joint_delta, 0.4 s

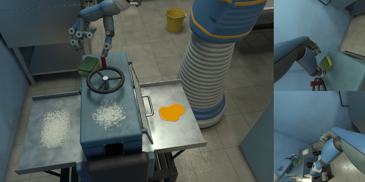R joints 142 10 11 85 50 -31 3, 831 -65 1386, -3 88 -47, 90 -17 -39, 154, tips 26 -17 196, 37 167 199, 7 168 200, -22 168 194. L joints 131 -11 -29 94 -58 25 32, 855 460 1188, 29 46 -84, -89 44 -7, 95, tips 27 -15 198, 42 -135 200, 11 -136 200, -18 -65 107. Torso joints 418. Camera 777 1251 1753, -10 -66 -74, -99 16 -1

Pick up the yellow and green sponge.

R500500500500500500500500 L446525486460530517470489t500495500i500505500m500505499r500500500
